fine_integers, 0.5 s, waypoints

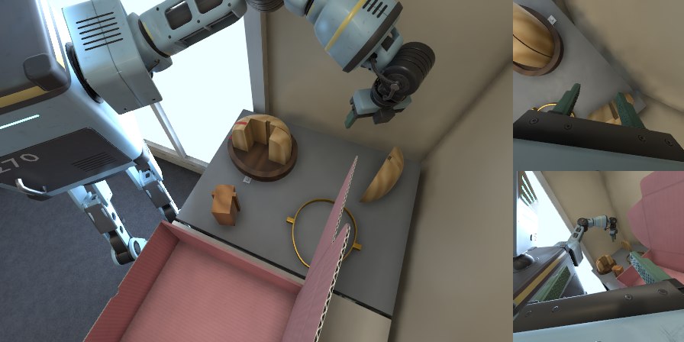R 395 -97 1323, -25 97 -7, 95 23 -21, 110. L 279 740 1044, -26 3 -97, 24 97 -3, 65. Base. Camera 607 344 1596, -48 14 -86, 39 92 -6
39459,-9672,132316,-11849,-12374,-8358,11000,27903,74028,104428,-3607,-28588,-11,6464,0,0,0

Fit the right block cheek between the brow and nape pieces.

39530,-9720,132294,-11851,-12395,-8357,11000,27958,73988,104440,-3606,-28588,-15,6464,-1219,4211,-469
